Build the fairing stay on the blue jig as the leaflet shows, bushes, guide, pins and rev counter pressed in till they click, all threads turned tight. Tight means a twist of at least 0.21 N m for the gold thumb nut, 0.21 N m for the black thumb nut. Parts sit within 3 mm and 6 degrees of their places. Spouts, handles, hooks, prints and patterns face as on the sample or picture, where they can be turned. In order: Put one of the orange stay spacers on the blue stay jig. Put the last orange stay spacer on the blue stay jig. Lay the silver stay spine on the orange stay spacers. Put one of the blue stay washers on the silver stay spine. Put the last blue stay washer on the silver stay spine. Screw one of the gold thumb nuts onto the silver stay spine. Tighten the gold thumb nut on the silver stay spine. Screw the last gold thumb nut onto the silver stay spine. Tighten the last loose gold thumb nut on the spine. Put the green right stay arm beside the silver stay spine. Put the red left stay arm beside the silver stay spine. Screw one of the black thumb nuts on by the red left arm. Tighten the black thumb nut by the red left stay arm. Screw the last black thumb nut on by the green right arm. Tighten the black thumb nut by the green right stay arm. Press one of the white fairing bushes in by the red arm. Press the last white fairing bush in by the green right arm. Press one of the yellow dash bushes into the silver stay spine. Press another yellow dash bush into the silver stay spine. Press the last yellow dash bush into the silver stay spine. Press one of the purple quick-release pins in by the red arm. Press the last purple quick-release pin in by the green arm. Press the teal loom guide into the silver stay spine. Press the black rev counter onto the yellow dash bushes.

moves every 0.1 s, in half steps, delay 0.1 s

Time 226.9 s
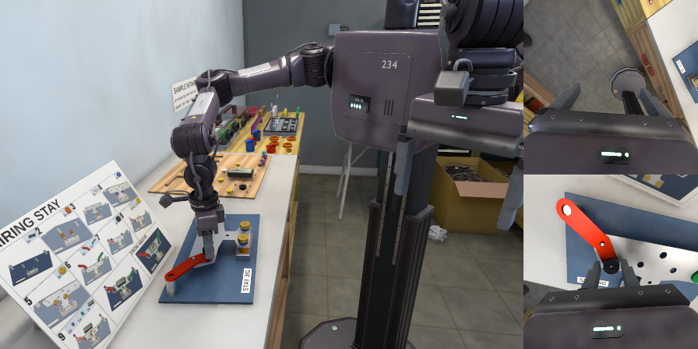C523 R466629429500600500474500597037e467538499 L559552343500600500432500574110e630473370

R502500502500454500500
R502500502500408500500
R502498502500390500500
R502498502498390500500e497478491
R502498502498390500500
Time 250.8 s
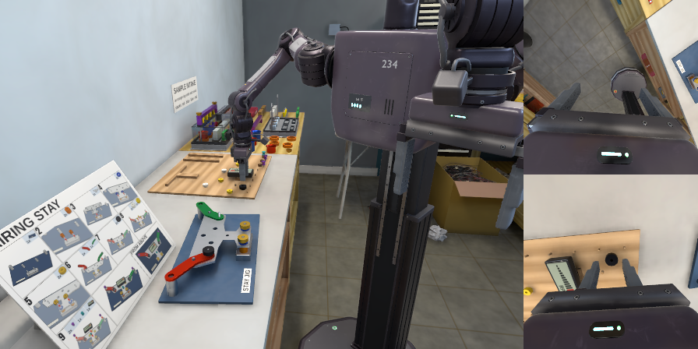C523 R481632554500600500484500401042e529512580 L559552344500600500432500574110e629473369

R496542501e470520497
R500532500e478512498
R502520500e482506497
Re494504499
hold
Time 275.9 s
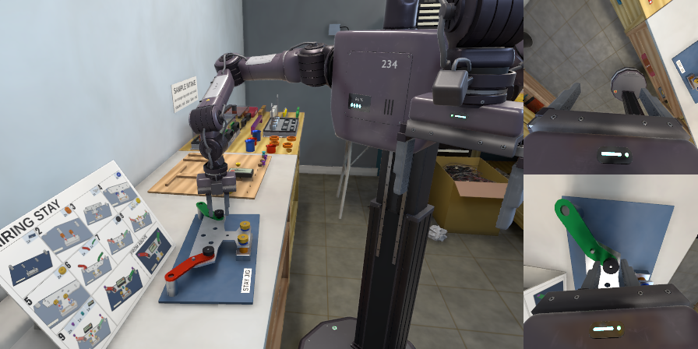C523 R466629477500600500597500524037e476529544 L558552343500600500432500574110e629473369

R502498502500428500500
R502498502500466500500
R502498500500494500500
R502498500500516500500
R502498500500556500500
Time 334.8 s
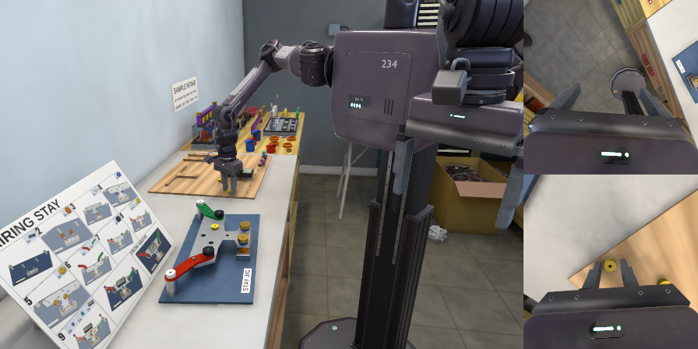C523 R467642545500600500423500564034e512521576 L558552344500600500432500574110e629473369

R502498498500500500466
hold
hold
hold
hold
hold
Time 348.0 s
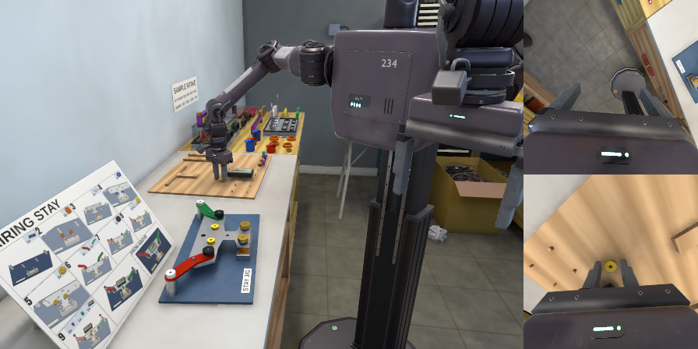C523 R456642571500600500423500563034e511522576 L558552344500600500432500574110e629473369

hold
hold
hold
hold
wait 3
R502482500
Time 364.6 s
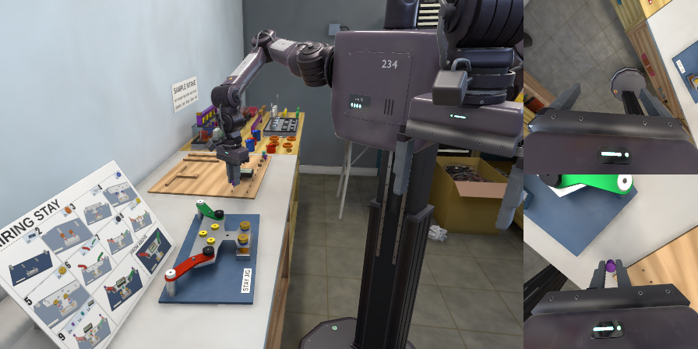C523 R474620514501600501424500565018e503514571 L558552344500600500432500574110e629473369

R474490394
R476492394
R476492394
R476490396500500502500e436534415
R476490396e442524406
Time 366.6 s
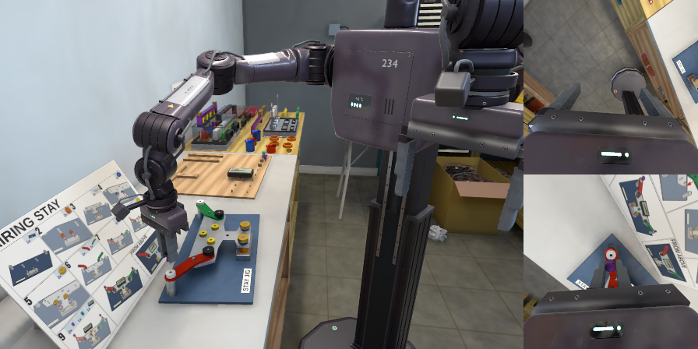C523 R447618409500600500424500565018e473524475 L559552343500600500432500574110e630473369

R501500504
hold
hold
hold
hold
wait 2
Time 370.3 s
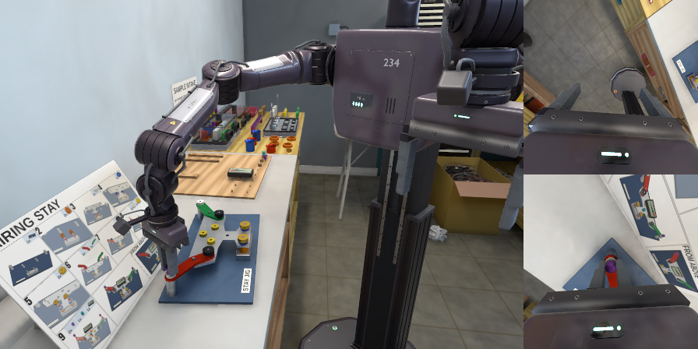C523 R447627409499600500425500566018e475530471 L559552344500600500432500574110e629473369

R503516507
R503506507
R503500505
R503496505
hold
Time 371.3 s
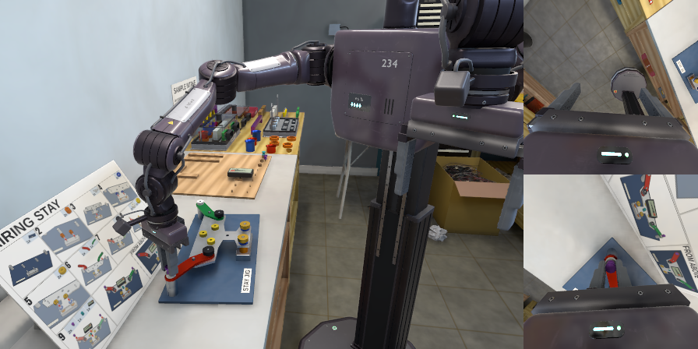C523 R447627409500600500425500566018e474530473 L559552343500600500432500573110e630473369

hold
hold
hold
hold
R502496502
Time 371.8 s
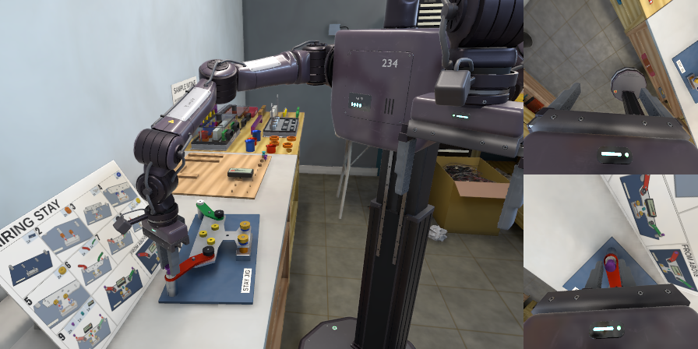C523 R447627409500600500425500566028e474529473 L559552343500600500432500574110e630473369

R501482504
R503464509500498500503
R509450530500492500500
R514446555500486500500e475456559
R519468585500480500500e471456582
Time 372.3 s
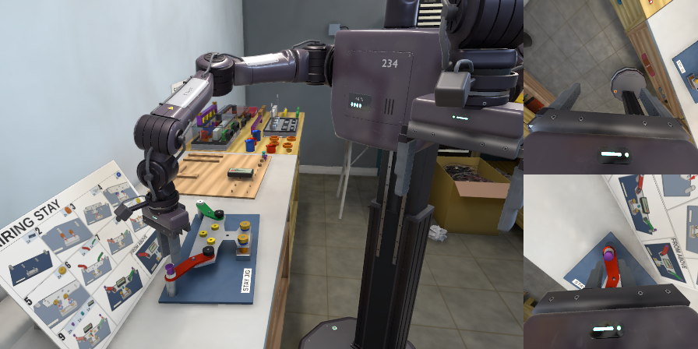C523 R448618413500600500422500562028e471525477 L559552343500600500432500574110e630473369

R526492604500476500500e477474593
R527504611500474498500e482488602
R529506611500474498500e490496600
R527502609500474500500e499492595
R529504609500472500500
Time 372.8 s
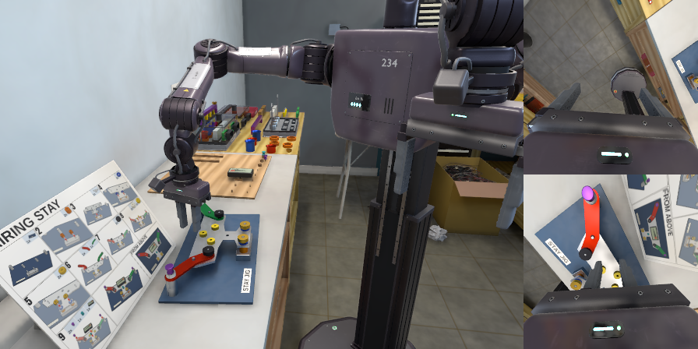C523 R454617441500600500410500543031e466518505 L558552344500600500432500574110e630473369

R530502607500472498500
R529502609500474498500
R527504609502474500500
R527504609502472500500
R528502607500474500500
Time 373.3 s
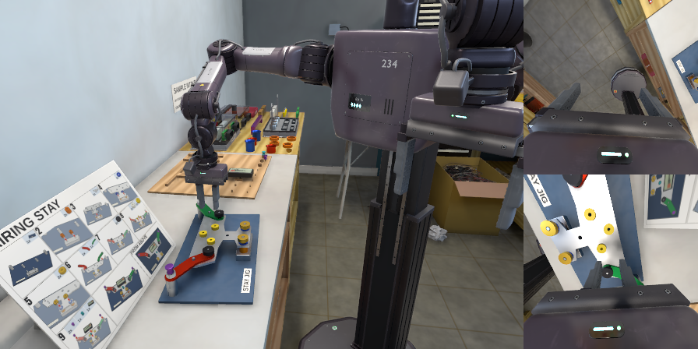C523 R462618470500600500402500518031e471519535 L559552344500600500432500574110e629473369

R529504607500474500500
R529504609500474500500
R530504607500472500500
R529504607502472500500e588516577
R530504607502474500500e590494565
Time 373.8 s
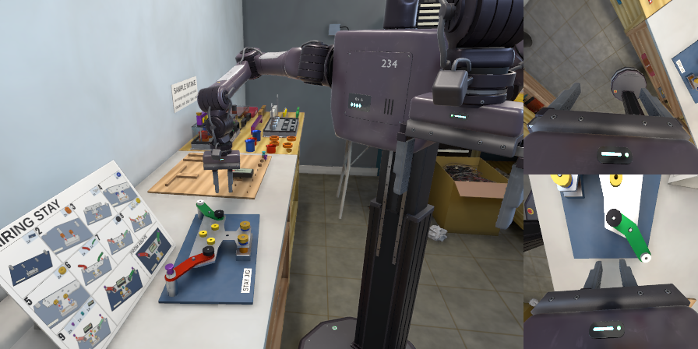C523 R469619500500600499400500492031e491526563 L559552344500600500432500574110e629473369

R529502609500474500500e598480556
R527502609500472500500e599476548
R528502607500472500500e597480538
R528502607500472500500e597478528
R529502607500472500500e592476519
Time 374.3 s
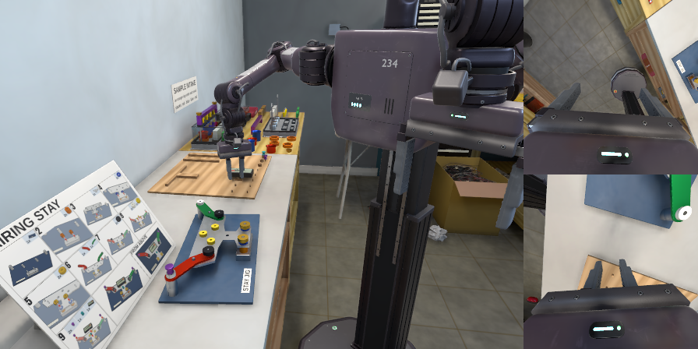C523 R477620530501600499406500467031e519522579 L559552344500600500432500574110e629473369

R529502607502474500500e585476511
R528504605502474500500e574476505
R528504607500472500500e561474499
R529504607500472500500
R529504607500472500500e530446491
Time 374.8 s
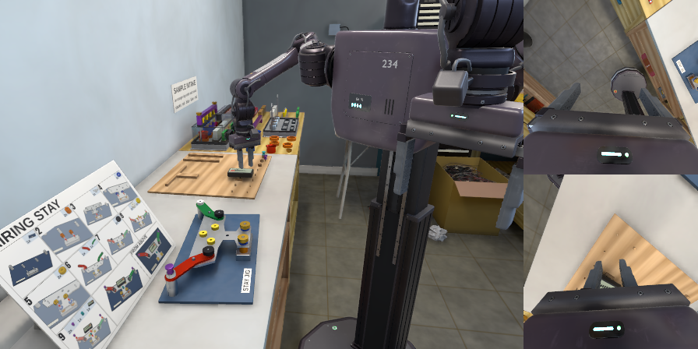C523 R484621559501600500417500444031e542515581 L559552344500600500432500574110e629473369

R529502607500472500500e501426486
R528502607500472500500e479426484
R528504607500474502500e469436482
R528506607500474502500
R528510605502472500500
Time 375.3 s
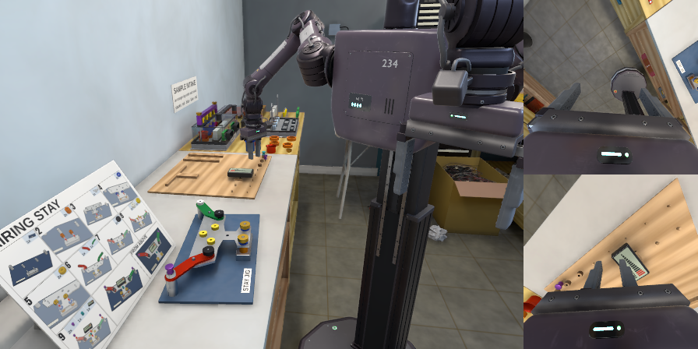C523 R491622589501600500434500425031e541498578 L558552344500600500432500574110e629473369

R528514603502474500500
R526516590500478500500
R520516571500482502500
R514512547500488502500
R511506528502492500500
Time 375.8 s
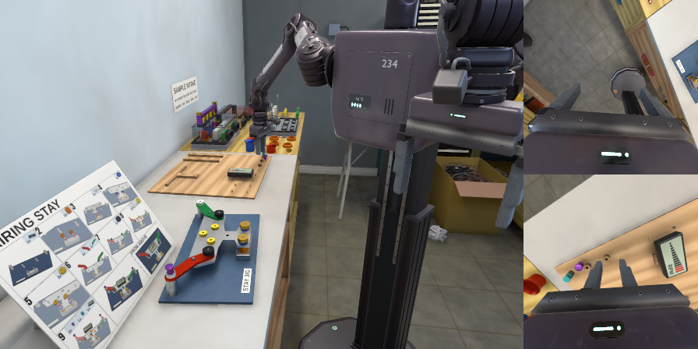C523 R497627613500600499451500413031e536500578 L558552344500600500432500574110e629473369

R506502511
R504500503
hold
hold
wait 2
R502498498
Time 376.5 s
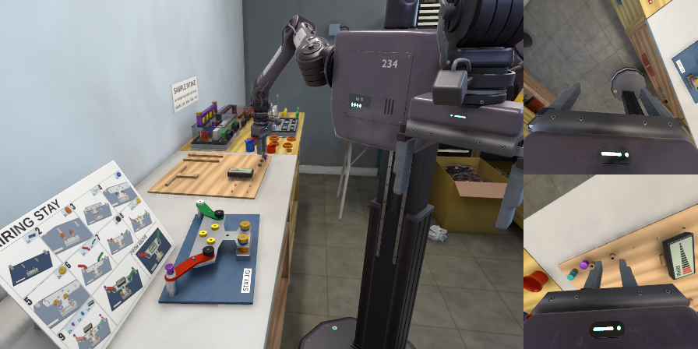C523 R498628615500600500454500411031e535501578 L558552344500600500432500574110e629473369

R503498496
hold
R504500499
hold
hold
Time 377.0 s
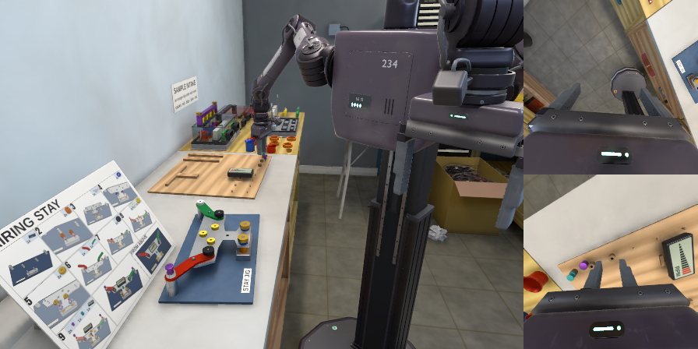C523 R498628615500600500454500411031e535501578 L558552344500600500432500574110e629473369

B497498500
B488491500
B476481500
B469475500
R503506515 B470477500
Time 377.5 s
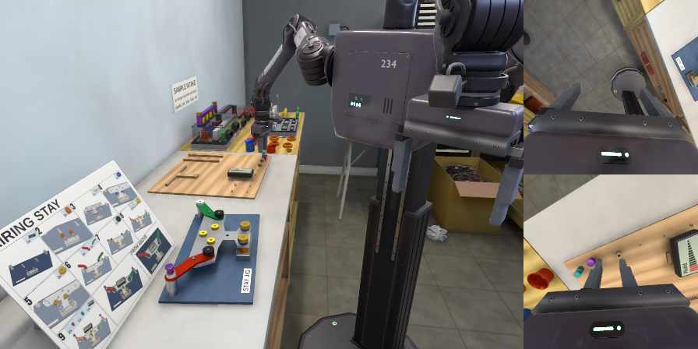C523 R499627622500600501454501411031e536501585 L560553350500600501432500573110e630473376

B480485500
B493494500
hold
hold
hold
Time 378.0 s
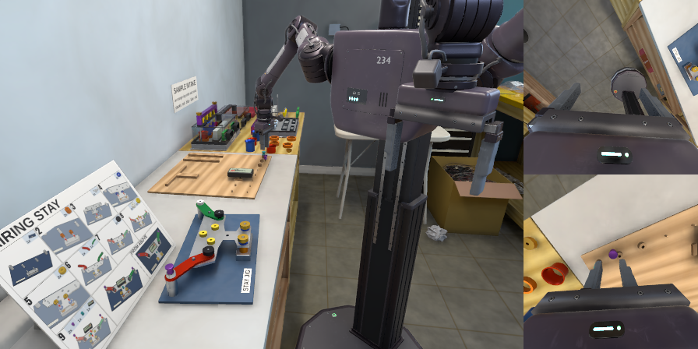C523 R501628632500600500454500411031e538501596 L561552361500600500432500574110e631474387

hold
hold
hold
hold
hold
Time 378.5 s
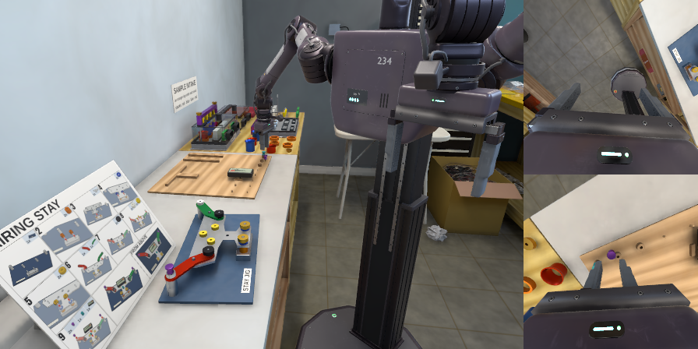C523 R501628633500600500454500411031e538501595 L561551362500600500432500574110e632473386

hold
L503500496
hold
R503502505
hold
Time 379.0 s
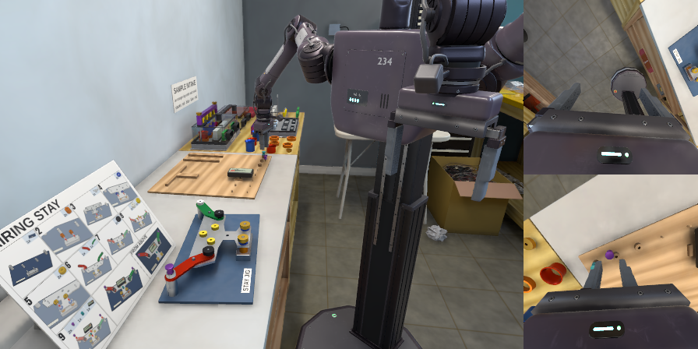C523 R501628632500600500454500411031e538501595 L561552361500600500432500573110e631473386

hold
hold
hold
hold
R504498501
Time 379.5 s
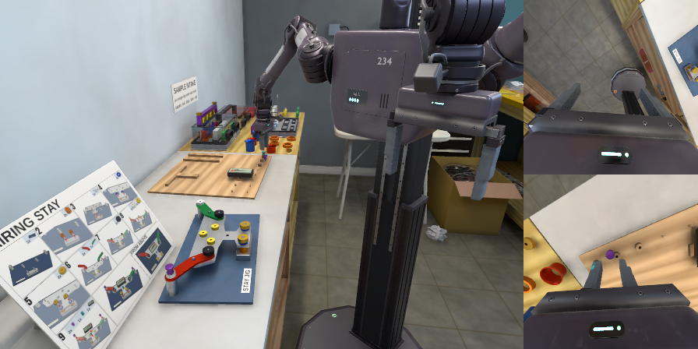C523 R501628632500600500454500411031e538501595 L561552361500600500432500573110e631473386

hold
R504498501
hold
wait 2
R502498500
hold
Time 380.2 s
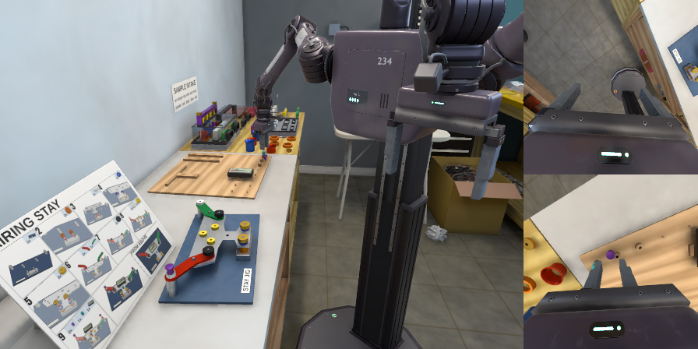C523 R501628632500600500454500411031e538501595 L561552361500600500432500573110e631473386

hold
R504508499
R507520497
R507534497
R506540499
R504536499
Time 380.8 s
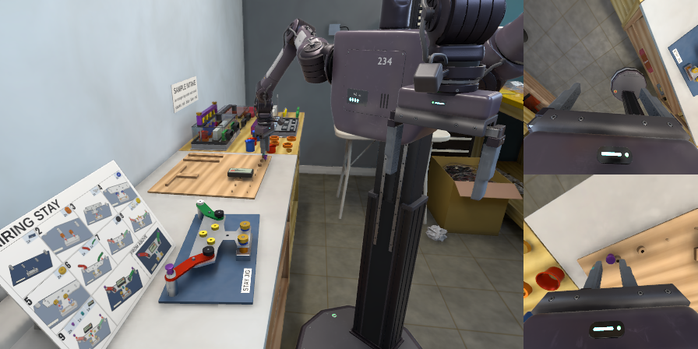C523 R502633632500600500454500411031e537504596 L561552361500600500432500573110e631473386

R502526500
R504516501
R504510501
R502504500
hold
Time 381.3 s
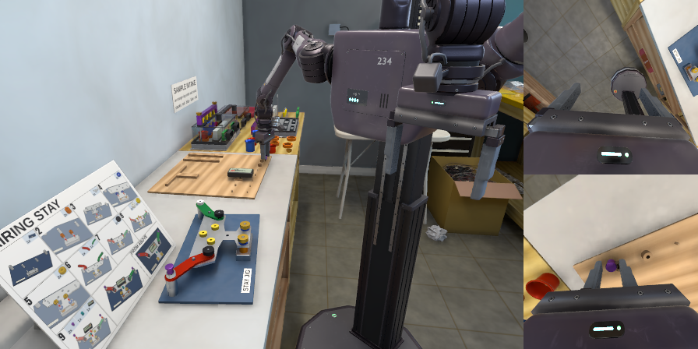C523 R502639632500600500454500411031e535509597 L561552361500600500432500574110e631473386

hold
R502498498500500500469
hold
hold
R504500501
hold
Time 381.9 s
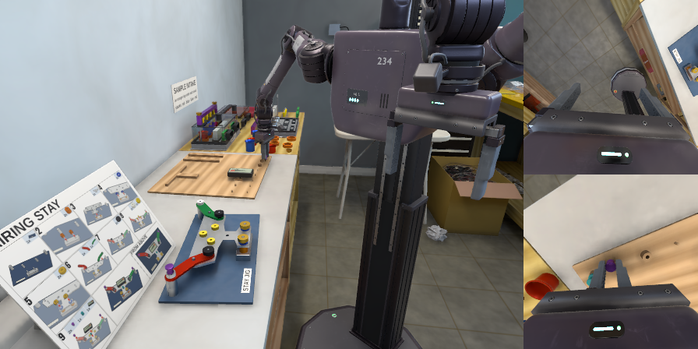C523 R502639632500600500454500411018e535509597 L561552361500600500432500573110e631473386

hold
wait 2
R502482500
R501464496
R495446481500492502500
R487440459500484502500e517448487
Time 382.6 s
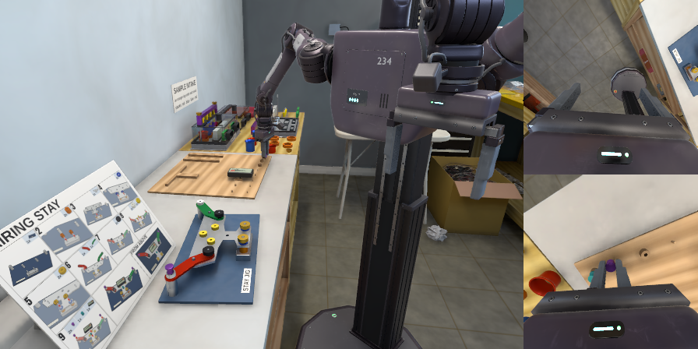C523 R501636632500600500454501411017e536506597 L561552361500600500432500574110e631473386

R476454431500476500500e506456487
R468474409500468500500e490468488
R463486402498464500500e482476489
R461488403498464500500e479484490
R463488402500464500500e479488492
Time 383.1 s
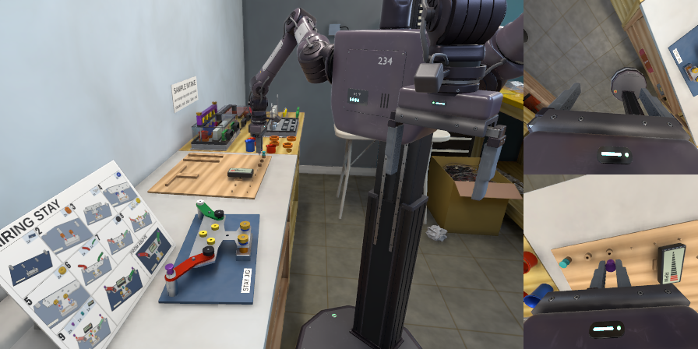C523 R494625612500600500477500403017e536495593 L561552361500600500432500573110e631473386

R465488402500464500500e475490493
R465488402500464500500e469494492
R465486402500466500500e469502494
R465486400498464500500e466508496
R463486402498464500500e462512495
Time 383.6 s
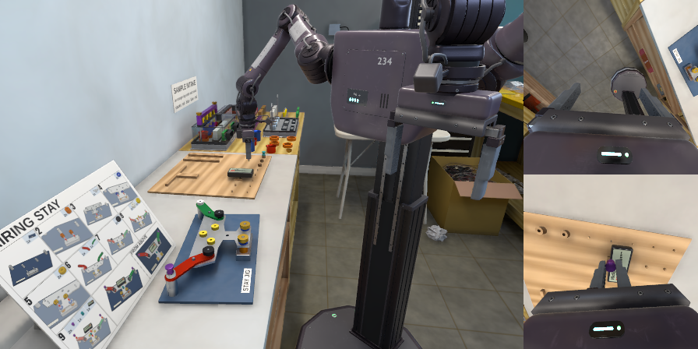C523 R483622585500600501511501401017e529493591 L561552361500600500432500573110e631473386

R462488404500466500500e454518494
R463488402500464500500e452526495
R463486402500464500500
R463486402500464500500
R465486402500464500500
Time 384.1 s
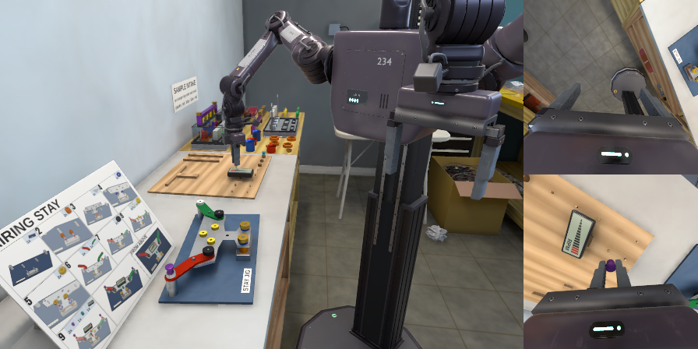C523 R472619558500600500544500410017e517498590 L561552361500600500432500574110e632473386

R465488402500464500500
R463488402500466502500
R463486402498466502500
R463488402500464500500
R463492402500464500500
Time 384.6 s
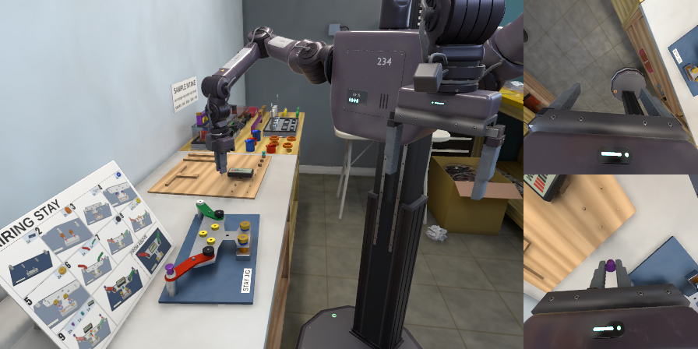C523 R461616530500600500572500430017e500512584 L561552361500600500432500574110e632473387

R465500402500464500500
R466506406500466500500
R472512420500470500500
R477514435500476502500e462542440
R485512457500484502500e475524457
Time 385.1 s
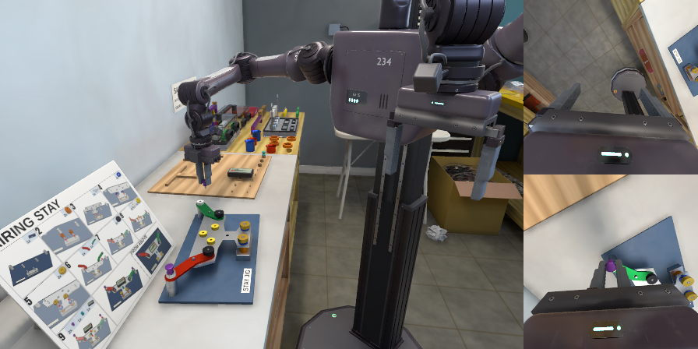C523 R451617505501600500590499457017e483532568 L561552361500600500432500574110e632473387

R492506474500492502500
R500502490500496500500
hold
hold
hold
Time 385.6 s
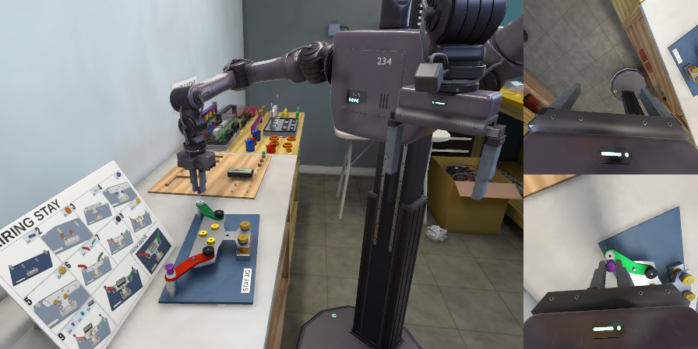C523 R449618498500600500594500465017e480536562 L561552361500600500432500573110e632473387

hold
R502500502
hold
hold
R502498502
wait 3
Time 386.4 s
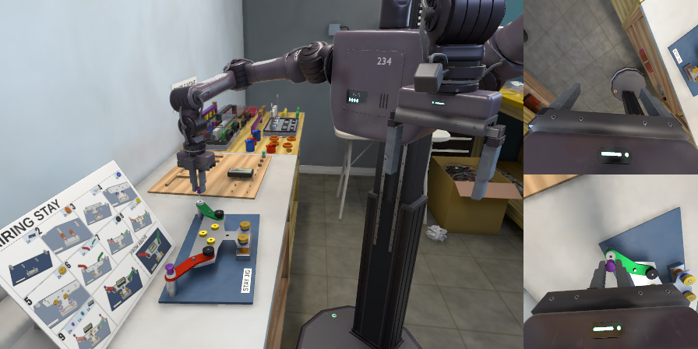C523 R448619498500600500594500465017e480536562 L561552361500600500432500573110e632473386

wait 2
R504504501
R504514501
R502520500
R502516500
R502512500
R502510498
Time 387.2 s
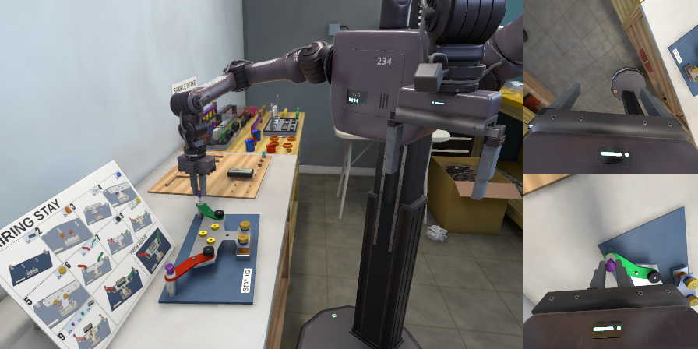C523 R448622498500600500594500465017e480537562 L561552361500600500432500573110e632473386

R504508499
R504508501
hold
R502504502
hold
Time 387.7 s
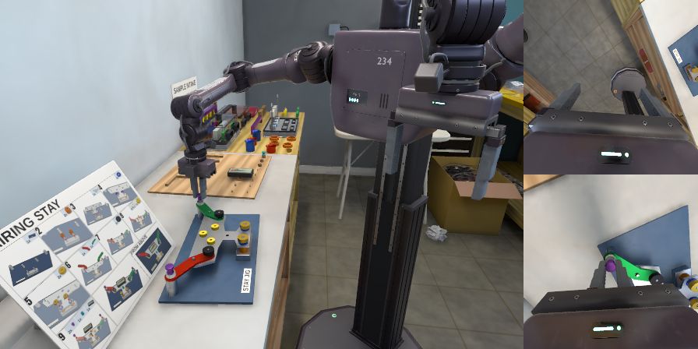C523 R448625498500600500594500465017e480538562 L561552361500600500432500573110e632473386

hold
hold
R504510501
R504518501
R504522501
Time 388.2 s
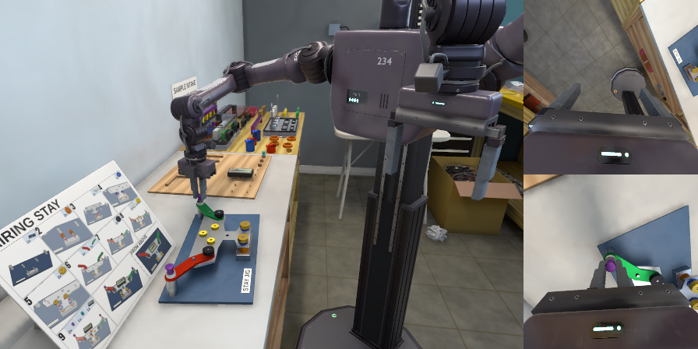C523 R448625498500600500594500465017e480538561 L561552361500600500432500574110e632473386

R502526500500500500500
R504522501
R504524501
R504526503
hold
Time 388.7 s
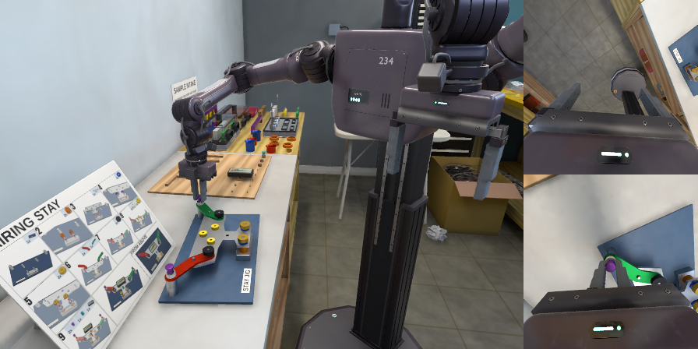C523 R448627498499600500594501465017e480539561 L562552361500600500432500574110e632473386

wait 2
R504514503
R504506503
R504500501
R504496501
hold
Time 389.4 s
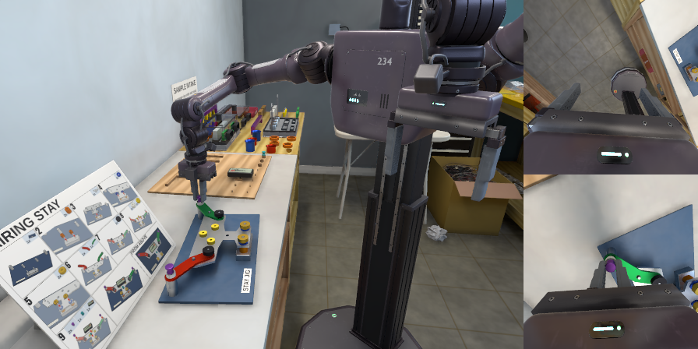C523 R448627498500600500594500465017e480538561 L561552361500600500432500573110e632473386

hold
hold
hold
R504496501500500500511
hold
hold
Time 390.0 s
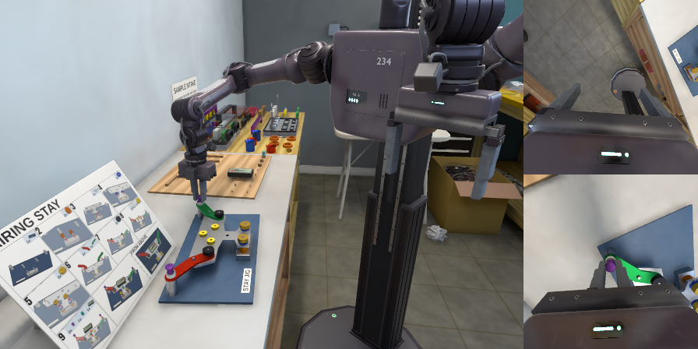C523 R448627498500600500594500465017e480538561 L561552361500600500432500573110e632473387

hold
R502496500
R502484500
R504468503
R510450522500504500500
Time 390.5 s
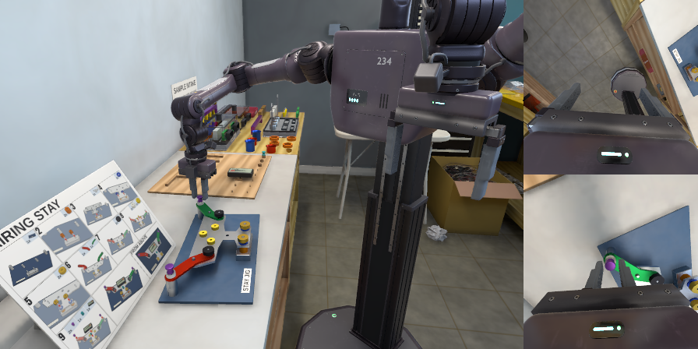C523 R448624498500600500594500465028e480538562 L561552361500600500432500573110e632473386

R518446546500510500500
R527466574500516500500
R536490594500520500500
R539502600498522500500
R537504598498522500500
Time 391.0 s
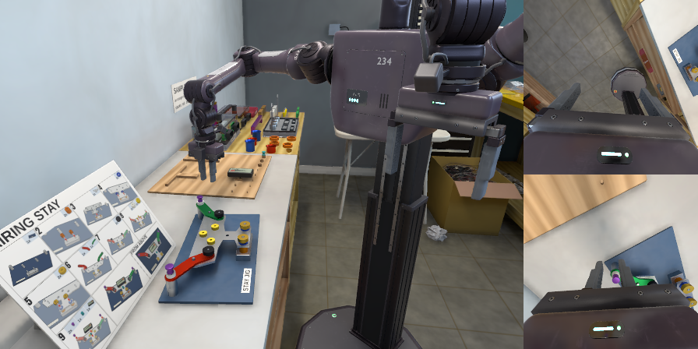C523 R455616516499600500588501453028e488526575 L561552361500600500432500573110e632473387

R537504598500522500500
R537504598500522500500e559438533
R537504598500522500500e562446529
R537504598500522500500
R539504599500522500500
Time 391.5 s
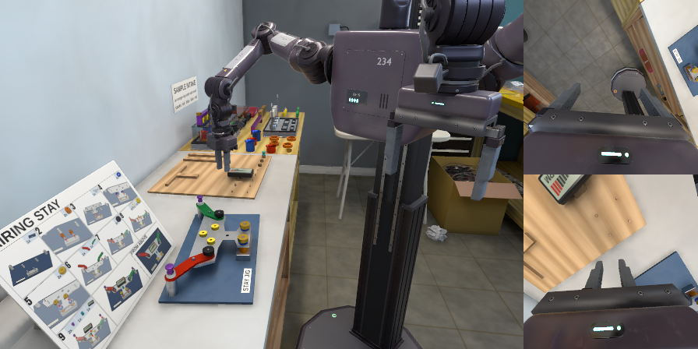C523 R464618543500600500576500435028e505506586 L561552361500600500432500573110e632473386

R539504600500522500500
R537504600500520500500
R537504600500522500500
R537504598500522500500e542478505
R537504598500522500500e540484505
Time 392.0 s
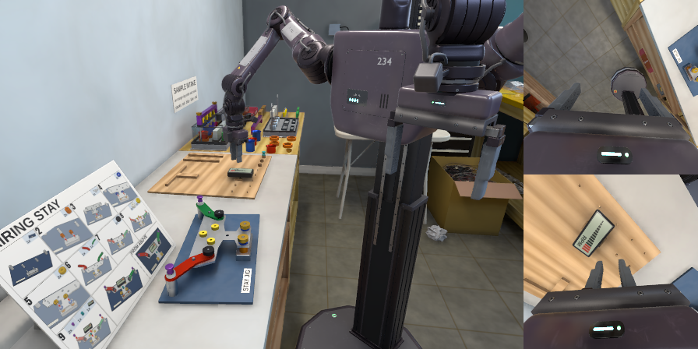C523 R474619571500600500561500421028e520494589 L561552361500600500432500573110e632473386

R537504598500522500500e532488504
R537502600500522500500e528490503
R537502598500520500500e524496504
R537504598502520500500e520500504
R537504598502522500500e515504505
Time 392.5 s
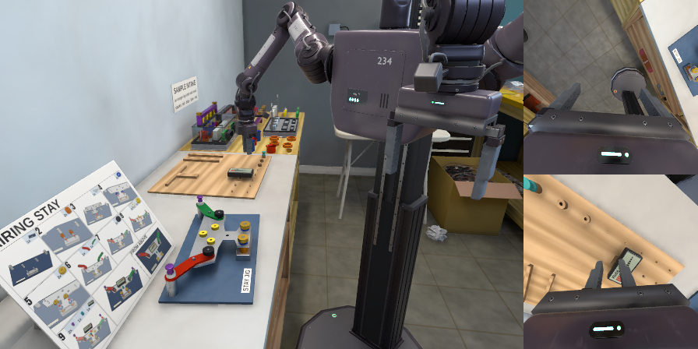C523 R484621598500600499543499410028e529491590 L561552361500600500432500574110e632473386

R537504598500522500500e513510506
R537506598500522500500e510516510
R537508598500522500500
R536512596500522500500
R534516592502520500500
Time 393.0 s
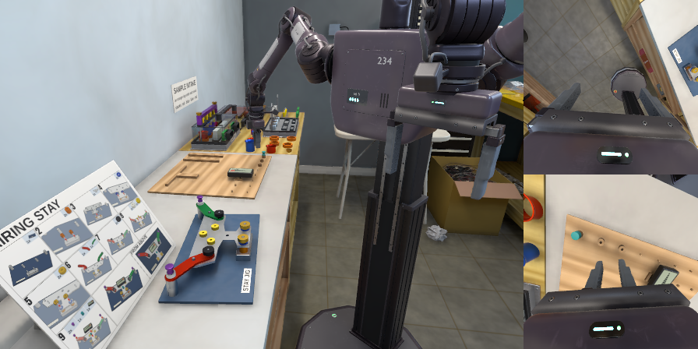C523 R493623625500600499523499403028e532494592 L561552361500600500432500574110e631473386

R531516579502516500500
R525514563502514500500
R518510544502510500500
R514506525500506500500
R508502512
